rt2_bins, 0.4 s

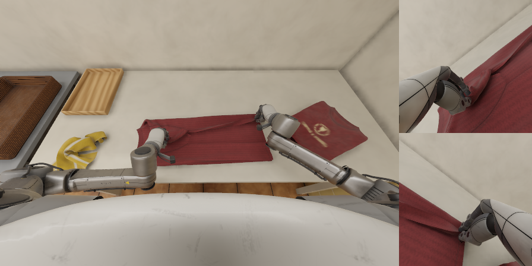R 576 -319 34, 25 0 -97, 97 0 25, 0, tips 17 40 136, 25 55 136, 7 56 136, -11 51 131. L 426 166 56, 24 1 -97, -97 -1 -24, 0, tips 18 -47 132, 25 -62 135, 6 -61 134, -11 -58 131. Base. Head 0 60. Camera 120 0 675, 49 0 -87, 0 -100 0

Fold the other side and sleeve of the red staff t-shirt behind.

0 128 128 123 128 125 128 255 128 128 128 128 128 128 128 128 128 128 128 128 126 127 113 127 125 127 255 128 128 128 128 128 128 128 128 128 128 128 128 128 128 128 128 128
